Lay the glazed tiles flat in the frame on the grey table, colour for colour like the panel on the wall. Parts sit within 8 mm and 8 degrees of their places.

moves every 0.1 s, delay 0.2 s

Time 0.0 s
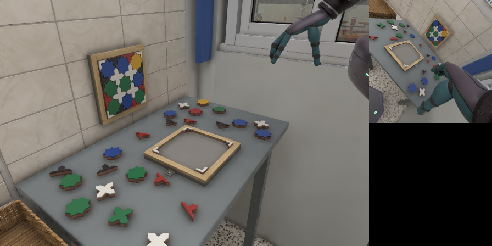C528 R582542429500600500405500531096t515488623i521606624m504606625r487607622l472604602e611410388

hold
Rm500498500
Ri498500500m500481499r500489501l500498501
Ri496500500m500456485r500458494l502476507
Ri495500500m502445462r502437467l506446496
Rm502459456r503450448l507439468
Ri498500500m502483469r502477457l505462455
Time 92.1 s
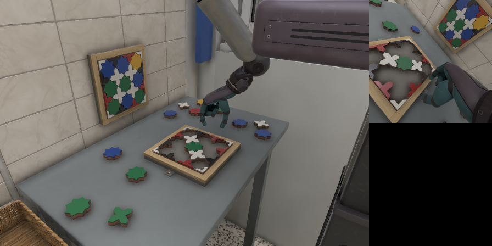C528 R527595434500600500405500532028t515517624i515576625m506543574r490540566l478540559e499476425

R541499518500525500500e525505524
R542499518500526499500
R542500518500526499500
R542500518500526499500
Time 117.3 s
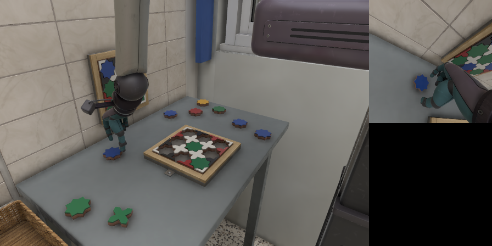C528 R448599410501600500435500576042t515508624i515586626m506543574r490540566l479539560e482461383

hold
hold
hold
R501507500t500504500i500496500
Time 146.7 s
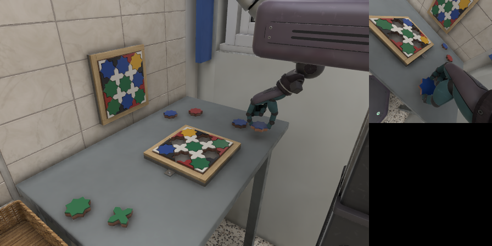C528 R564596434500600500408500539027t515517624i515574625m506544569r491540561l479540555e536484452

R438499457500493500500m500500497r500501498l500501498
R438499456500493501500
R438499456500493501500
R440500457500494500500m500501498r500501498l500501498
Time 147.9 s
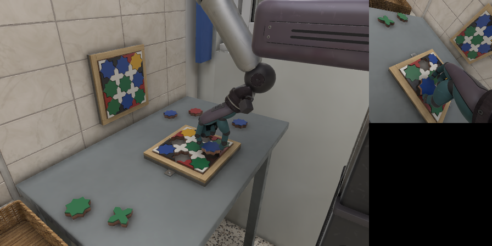C528 R521598404500600500403500524027t514517624i515574625m506545563r490543555l478542550e506477433

R501502500
R501504500
R501507500
R501508499
R501507499
hold
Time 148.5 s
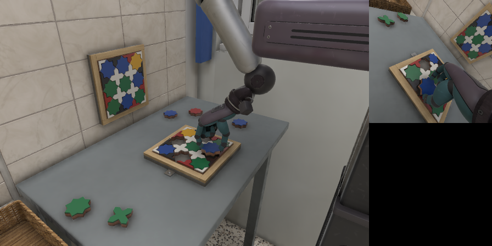C528 R521599404500600500403500524027t514517624i515574625m506545563r490543555l478542550e506478433

hold
hold
hold
Rt501507499i501492499
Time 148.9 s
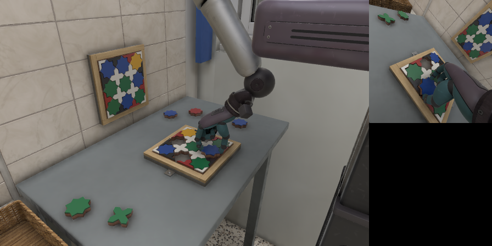C528 R521601404500600500403500524027t514517624i515574625m506545563r490543555l478542550e506480433

R501499500t500499500i500499500
Rt500498500i500502500
Rt500496500i500504500
Rt500491500i500511500m500499503r500499502l500499501
Ri500511500m500499506r500498506l501498505
Rt501496500i500507500r500498504l500499504
Rm500500506r500499506l501498504
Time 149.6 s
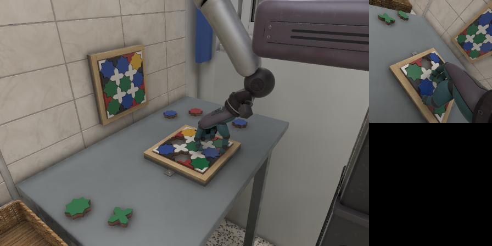C528 R521601404500600500403500524035t514512624i515579625m506544563r490543556l478542551e506480433

R504494505501501500500m500500506r500499505l501499504
R511483515501502500500r500499505l501499504
R519479529500504500500r500500502
R528483542500505500500r500500501e520479517
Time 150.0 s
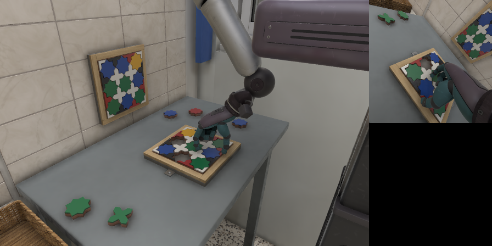C528 R521600404500600500403500524042t515507624i515586625m506543571r490541563l479539556e506480433

R534491552500505500500r500500501l500500501e525485520
R538496557500505500500
R539498559500505500500
R540499559500505500500
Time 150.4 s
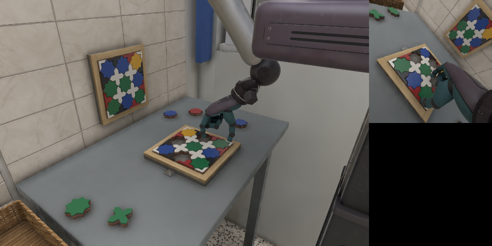C528 R527595415500600500404500528042t515507624i515586625m506543574r490540566l479539559e511473438

R540500559500505500500
R540500559500505500500
R539501559500505500500e530499516
R539503559500505500500e528504514
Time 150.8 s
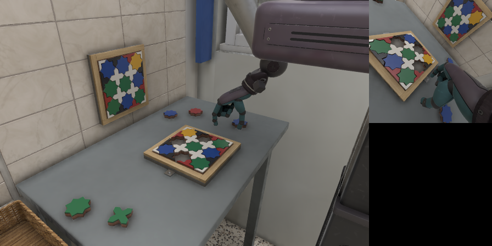C528 R539595434500600500406500533042t515508624i515586625m506543574r490540566l479539559e521471445

R535510552500505500500e527510513
R528520541500504500500
R518522527501503500500
R510517514
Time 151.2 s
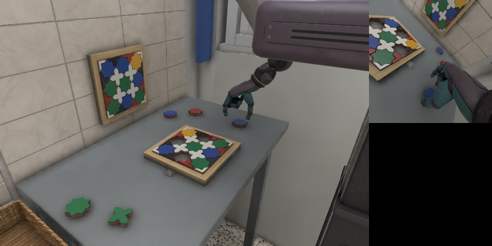C528 R550596453500600500408500538042t515508624i515586625m506543574r490540566l479539559e531471450

hold
hold
hold
hold
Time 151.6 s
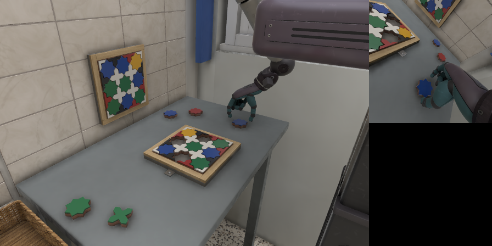C528 R555602460499600500409499540042t515508624i515586625m506543574r490540566l479539559e536477452

hold
hold
hold
R500499498
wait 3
R500508499t500505500i500495500
R500515500
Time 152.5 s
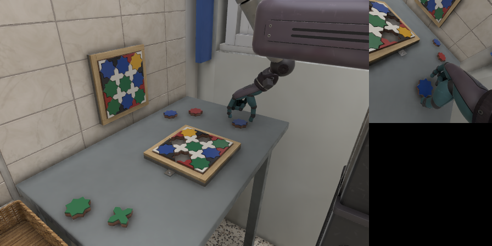C528 R555602460500600501409499541042t515508624i515586625m506543574r490540566l479539559e536477452

R500515500t500505500i500495500
R500510499t500504500i500495500
R500504499500501500500t500504500i500495500
Ri500495500
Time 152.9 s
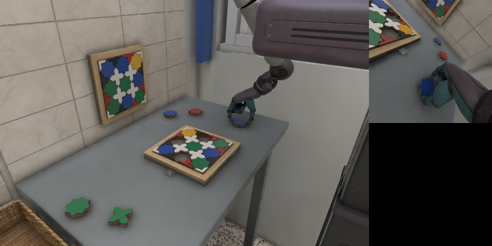C528 R555606460500600500409499541035t515512624i515581625m506543574r490540566l479539559e536480452

Rt500504500i500495500
Ri500495500
Rt500502500i500497500
R501498499t500507499i501493499m500500499r500500498l500500499
R501489499t501513498i502487497m500500497r500500497l501500497
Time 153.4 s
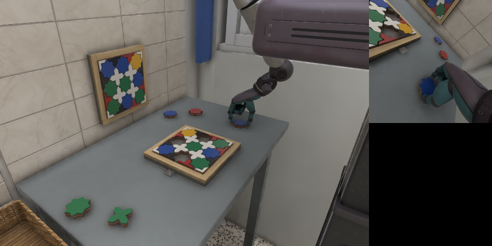C528 R554606460500600500409500541029t515516624i515575626m506543574r490540566l479539559e536480452

R499478498500499500500t501514498i502486497
R492468493500498500500t501515498i502485497m500500497r500500497l501501497
R484466485500497500500m500500497r500500497l501500497
R472474474500495500500m500500497l500500498
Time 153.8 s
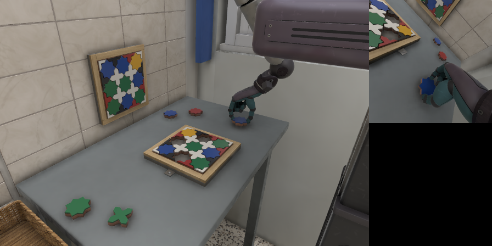C528 R554603460500600500409500541027t515517624i515574625m506544571r490540563l479539557e536478452

R463484465500494500500m500500497r500500497l500500498e469482485
R456492460500494500500e465488482
R454497458500494500500m500500497r499500497l500501498e463492480
R453498457500494500500e463493478
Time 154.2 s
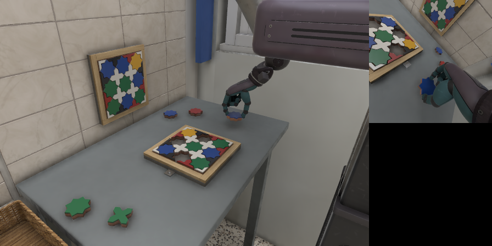C528 R546595452500600500407500536027t515517624i515574625m507544567r491540560l479539554e529470449

R453499456500494500500m500500497r500501498l500501498
R453499456500494500500
R454500457499494500500
R460505462499494500500t502515498m500501499r499501499l500501499
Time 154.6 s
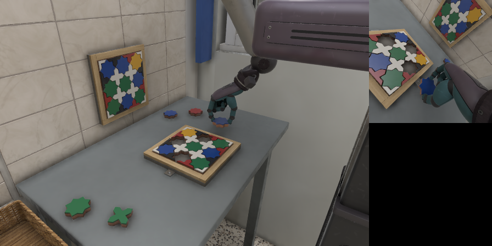C528 R531595439500600501405500530027t515517624i515574625m507544564r490541557l479540552e518468442

R468509470500495500500
R480509480
R490506490500498501500r500502499
hold
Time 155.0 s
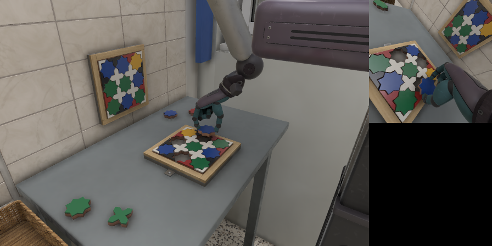C528 R519596427500600500403500525027t516517624i515574625m507545563r490542556l478541551e509467435

hold
hold
hold
hold
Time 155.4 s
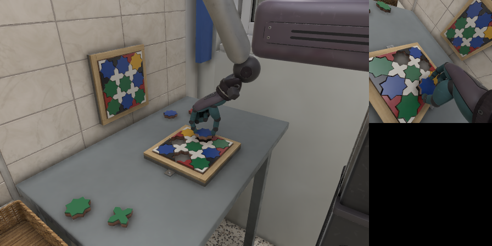C528 R517598426500600500403500523027t516517624i515574625m507545563r490543556l478542550e508468434

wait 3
R501501501
R502503501500499500500
R502507500
R502508500
R501507499
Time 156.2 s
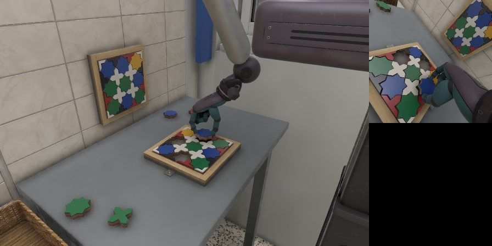C528 R517598426500600500403500523027t516517624i515574625m507545563r490543556l478541550e508469434

hold
hold
hold
hold
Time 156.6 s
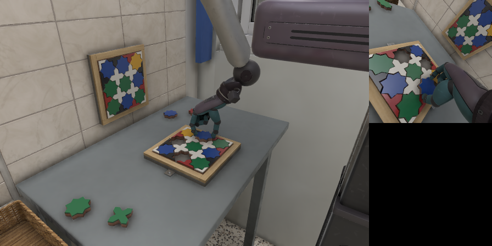C528 R518600426500600500403500523027t516517624i515574625m507545563r490543556l478541550e508471434

Rt500511499i500490499
Rt500503500i500497500
R501499500t500499500i500501500
Rt500496500i501503500
Rt500495500i500505500m500500501
Rt500490500i500511500m500499505r500499502l500499503
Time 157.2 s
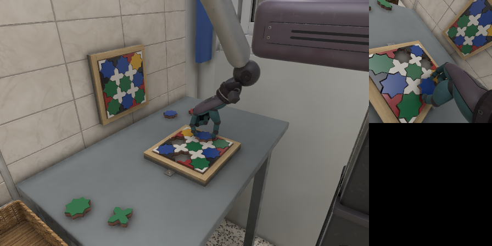C528 R517600426500600500403500523029t516516625i515575626m507545563r490543556l478541550e508471434

Rt500494500i500508500m500500506r500498506l501497504
Rm500500506r500498504l501498506
R499497502500501500500m500500506r500498506l500499503
R494488511500503500500m500499505r500499505l500500502
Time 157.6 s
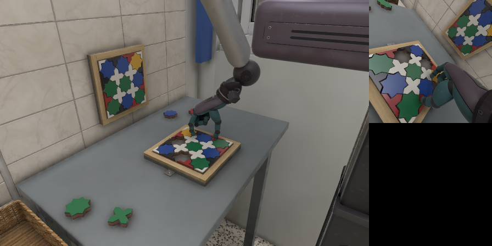C528 R518600426500600500403500523042t516508625i515585626m507544567r490542558l478540553e508471434

R488480523500505500500l500500502
R481481538500507500500t499501500r500500502
R475488550500508500500m500500501r500500501l501500502
R471494557500509500500r500500501l501500502
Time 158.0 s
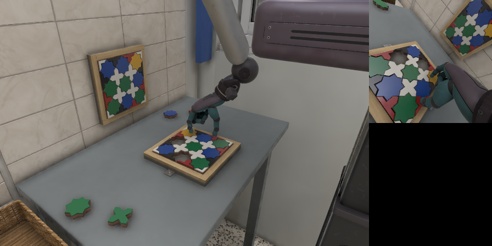C528 R516598429500600500403500525042t516507625i515585626m506543573r490540565l478539557e508467434

R469497560501509500500e506486502
R469498561501510500500e505490502
R469498561501510500500e505495503
R469499561500510500500e508498506
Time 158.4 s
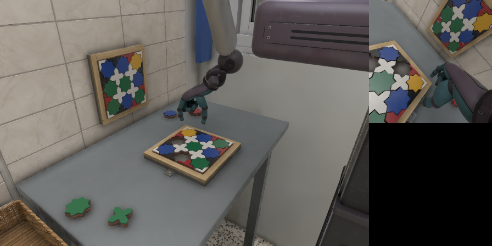C528 R507595445500600500406500533041t515508625i515585626m506543574r490540566l479539559e510460435

R468499561500509500500e508501507
R469501560500509500500
R471506557501509500500
R476516547501509500500
